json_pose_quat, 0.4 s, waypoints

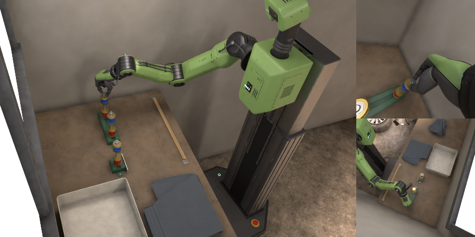R 557 -435 984, 1 -1 -100, 53 -85 1, 8, tips 16 31 125, 16 61 126, 7 45 70, -10 42 62. Base. Camera 972 683 2109, -41 -55 -73, -86 50 11
{"arm": {"position": [0.557, -0.435, 0.984], "rotation": [0.007, 0.962, 0.275, 0.002], "gripper": 0.008, "thumb": [0.016, 0.031, 0.125], "index": [0.016, 0.061, 0.126], "middle": [0.007, 0.045, 0.070], "ring": [-0.010, 0.042, 0.062]}, "base": [0.000, 0.000, 0.000]}

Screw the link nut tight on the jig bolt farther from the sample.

{"arm": {"rotation": [0.007, 0.962, 0.274, 0.002], "gripper": 0.005, "thumb": [0.001, 0.033, 0.125], "index": [0.028, 0.059, 0.126], "ring": [-0.010, 0.042, 0.061]}}
